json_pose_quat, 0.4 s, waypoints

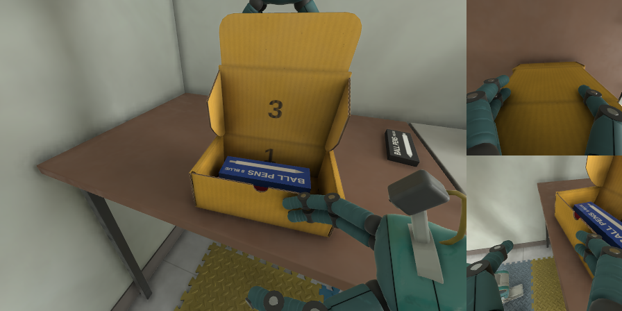R 332 5 840, 20 87 -44, 97 -23 0, 100, tips 0 -59 146, 12 58 147, -12 58 147. L 539 57 983, 0 0 -100, -10 -100 0, 110, tips 0 64 146, 12 -63 146, -12 -63 147. Base. Head 16 34. Camera 193 24 1049, 80 23 -56, 27 -96 0
{"right": {"position": [0.332, 0.005, 0.840], "rotation": [0.328, -0.664, -0.529, -0.414], "gripper": 0.100, "thumb": [0.000, -0.059, 0.146], "index": [0.012, 0.058, 0.147], "middle": [-0.012, 0.058, 0.147]}, "left": {"position": [0.539, 0.057, 0.983], "rotation": [0.000, -0.999, 0.049, -0.002], "gripper": 0.110, "thumb": [0.000, 0.064, 0.146], "index": [0.012, -0.063, 0.146], "middle": [-0.012, -0.063, 0.147]}, "base": [0.000, 0.000, 0.000], "head": [0.277, 0.592]}

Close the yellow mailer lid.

{"right": {"position": [0.333, 0.005, 0.841], "gripper": 0.101}, "left": {"position": [0.497, 0.057, 0.946], "rotation": [-0.001, -0.999, 0.050, 0.002], "thumb": [0.000, 0.065, 0.146], "index": [0.012, -0.063, 0.147], "middle": [-0.012, -0.063, 0.146]}, "head": [0.276, 0.592]}
